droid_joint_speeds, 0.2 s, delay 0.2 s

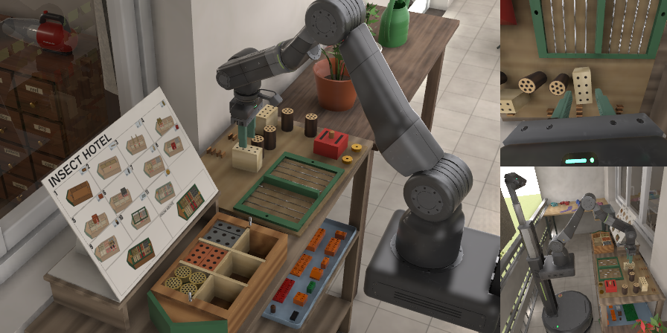R joints 11 48 73 0 59 -13, 609 -172 947, 0 0 -100, -3 100 0, 44. Torso joints 492. Base. Camera -94 1282 1995, 35 -74 -58, -90 -43 0

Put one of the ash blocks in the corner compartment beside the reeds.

[-0.01, 0.15, -0.12, 0.00, -0.04, 0.01, 0.55, 0.000, 0.000, 0.000, 0.00]
